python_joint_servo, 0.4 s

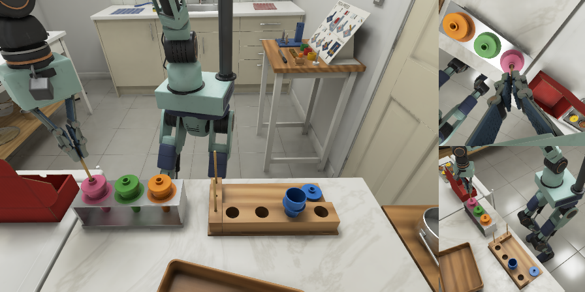R joints -13 27 -23 83 11 71 -76, 560 -30 218, 1 0 -100, 90 -43 1, 4. Torso joints 351. Camera 853 358 533, -75 -21 -63, -25 97 -2
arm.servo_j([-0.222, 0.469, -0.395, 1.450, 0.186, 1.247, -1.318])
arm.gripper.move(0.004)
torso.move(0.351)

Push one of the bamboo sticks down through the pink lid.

arm.servo_j([-0.216, 0.497, -0.381, 1.511, 0.196, 1.160, -1.327])
arm.gripper.move(0.000)
